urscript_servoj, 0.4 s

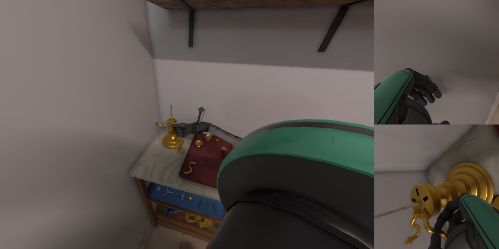R joints -6 52 5 91 82 -30 103, 550 -426 169, 78 62 1, 39 -47 -80, 0, tips 18 35 106, 19 54 107, 7 45 63, -10 42 56, -22 42 51. L joints -41 12 0 132 3 -55 6, 268 230 -13, -3 4 -100, -100 5 3, 39, tips 15 -20 124, 21 -74 125, 4 -74 126, -12 -75 122, -28 -76 109. Torso joints 376. Base. Head -46 34. Camera 71 -64 602, 57 -59 -57, -72 -70 1
servoj([-0.0968, 0.9091, 0.0867, 1.5901, 1.4298, -0.5244, 1.7935]) # right
rq_move(255) # right
set_thumb([0.018, 0.035, 0.106]) # right
set_index([0.019, 0.054, 0.107]) # right
set_middle([0.007, 0.045, 0.063]) # right
set_ring([-0.010, 0.042, 0.056]) # right
set_little([-0.022, 0.042, 0.051]) # right
servoj([-0.7181, 0.2050, 0.0044, 2.3061, 0.0508, -0.9528, 0.1076]) # left
rq_move(152) # left
set_thumb([0.015, -0.020, 0.124]) # left
set_index([0.021, -0.074, 0.125]) # left
set_middle([0.004, -0.074, 0.126]) # left
set_ring([-0.012, -0.075, 0.122]) # left
set_little([-0.028, -0.076, 0.109]) # left
set_torso([0.376])
set_base([0.000, 0.000, 0.0000])
set_head([-0.7985, 0.5952])

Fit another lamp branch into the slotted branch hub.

servoj([-0.0565, 0.6274, 0.1322, 1.7546, 0.5538, -0.6304, 2.4840]) # right
set_thumb([0.019, 0.041, 0.103]) # right
set_index([0.020, 0.049, 0.105]) # right
set_ring([-0.011, 0.043, 0.056]) # right
set_little([-0.022, 0.042, 0.050]) # right
servoj([-0.7204, 0.2069, 0.0071, 2.3042, 0.0554, -0.9480, 0.1069]) # left
set_thumb([0.015, -0.019, 0.124]) # left
set_middle([0.004, -0.074, 0.125]) # left
set_little([-0.027, -0.077, 0.109]) # left
set_base([0.000, 0.000, -0.0004])
